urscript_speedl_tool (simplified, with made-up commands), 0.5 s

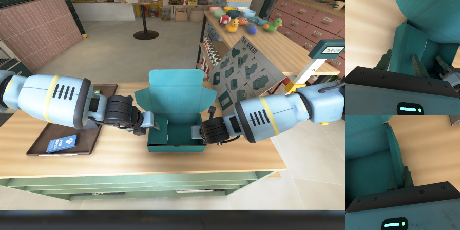R 131 517 319, 0 88 48, 100 0 0, 9. L -92 461 311, 29 90 33, 95 -30 1, 55. Base. Head 0 50. Camera 539, 0 77 64, 100 0 0

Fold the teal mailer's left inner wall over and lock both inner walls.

right: speedl(in_tool([0.008, 0.005, -0.006, -0.02, -0.04, 0.00]), a=5)
right: rq_move(236)
left: speedl(in_tool([0.023, 0.005, -0.053, -0.24, -0.06, -0.10]), a=5)
left: rq_move(127)
set_base([0.000, -0.001, -0.004])
set_head([0.00, 0.00])
